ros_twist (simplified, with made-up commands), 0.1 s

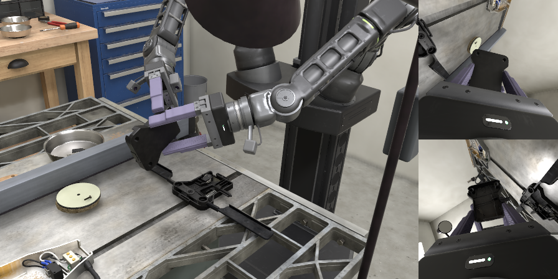R 686 97 171, 58 76 -29, -41 -4 -91, 76. L 715 124 156, 70 -65 -28, 40 4 91, 76. Camera 1210 740 567, -63 -61 -47, -70 71 2

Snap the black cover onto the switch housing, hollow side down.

right_twist: {linear: {x: 0.000, y: 0.000, z: 0.000}, angular: {x: 0.00, y: 0.00, z: 0.00}}
right_gripper: {position: 0.096}
left_twist: {linear: {x: 0.000, y: 0.000, z: 0.000}, angular: {x: 0.00, y: 0.00, z: 0.00}}
left_gripper: {position: 0.066}
